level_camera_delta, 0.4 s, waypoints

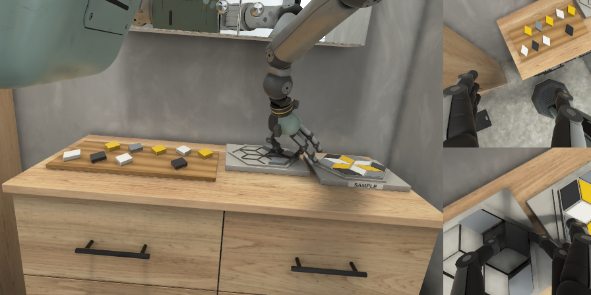R 226 273 904, 32 88 36, 85 -9 -52, 40, tips 0 -30 145, 23 87 140, 0 27 147, -23 87 141. L -484 -18 625, 13 90 41, 86 11 -50, 126, tips 0 76 145, 23 -74 147, 0 -74 147, -23 -74 147. Base. Camera 315, 2 29 96, 100 -7 0

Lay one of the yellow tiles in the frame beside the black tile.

R500498499499500501505t500497500i500510493m500504500r500511493 L500500500500500500500 B499499500
